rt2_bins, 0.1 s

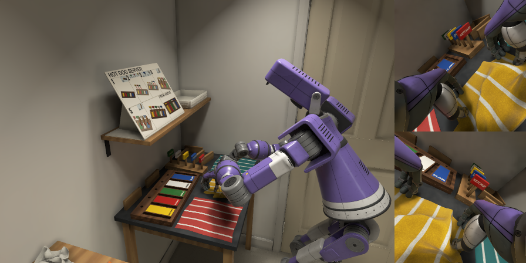R 552 -15 16, 0 0 -100, 100 6 0, 32, tips 15 23 124, 21 70 125, 4 70 125, -13 70 121. L 530 145 16, 1 0 -100, -100 3 -1, 32, tips 15 -24 124, 21 -70 125, 4 -70 125, -13 -70 122. Base. Camera -155 1137 792, 58 -74 -34, -79 -61 -2

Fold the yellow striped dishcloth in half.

0 128 128 128 128 128 128 171 128 128 128 128 128 128 128 128 128 128 128 128 128 128 127 128 128 128 170 128 128 128 128 128 128 128 128 128 128 128 128 128 128 128
